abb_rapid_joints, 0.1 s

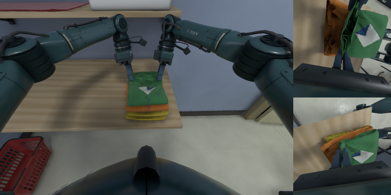R joints 96 10 -95 47 -66 98 -51, 553 -60 889, -26 17 -95, -97 -3 26, 7. L joints 96 12 -93 50 113 -97 -49, 553 71 890, -25 -18 -95, -97 -1 25, 7. Torso joints 268. Base. Head 0 45. Camera 111 0 1199, 71 0 -71, 0 -100 0
T_ROB_R: MoveAbsJ [96.3,9.7,-94.6,47.4,-65.9,97.6,-51.3], vmax, fine, tool0;
T_ROB_R: g_MoveTo 6.7;
T_ROB_L: MoveAbsJ [95.8,12.4,-92.7,50.1,112.6,-97.3,-48.7], vmax, fine, tool0;
T_ROB_L: g_MoveTo 7.1;
Set_torso [268.2];
Set_base [0.0,0.0,0.0];
Set_head [0.0,45.0];

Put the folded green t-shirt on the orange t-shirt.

T_ROB_R: MoveAbsJ [96.3,9.0,-94.6,45.8,-66.0,97.9,-52.1], vmax, fine, tool0;
T_ROB_R: g_MoveTo 46.7;
T_ROB_L: MoveAbsJ [95.8,12.2,-92.6,49.6,112.6,-97.4,-49.0], vmax, fine, tool0;
T_ROB_L: g_MoveTo 47.1;
Set_base [0.0,-0.1,0.0];
